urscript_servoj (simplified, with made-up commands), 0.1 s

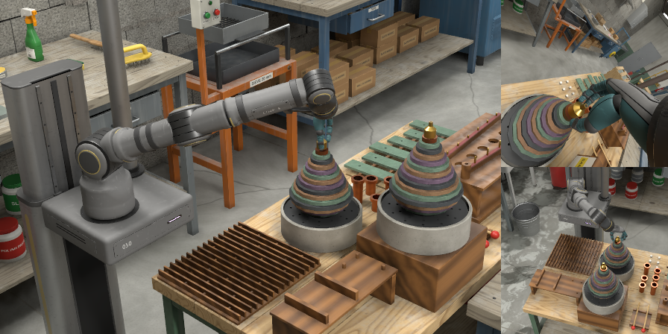R joints -17 65 73 26 -29 92 -67, 459 375 261, 0 1 -100, -44 90 0, 33, tips 12 16 105, 20 62 105, 5 62 105. Torso joints 577. Base. Camera 1501 -948 1089, -62 63 -47, 73 68 -4
servoj([-0.2999, 1.1314, 1.2819, 0.4596, -0.5056, 1.6037, -1.1697])
rq_move(150)
set_thumb([0.012, 0.016, 0.105])
set_index([0.020, 0.062, 0.105])
set_middle([0.005, 0.062, 0.105])
set_torso([0.577])
set_base([0.000, 0.000, 0.0000])

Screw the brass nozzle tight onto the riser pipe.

servoj([-0.4743, 1.1988, 1.3383, 0.1461, -0.6273, 1.7664, -1.2802])
set_index([0.020, 0.063, 0.105])
set_base([0.000, 0.000, 0.0002])
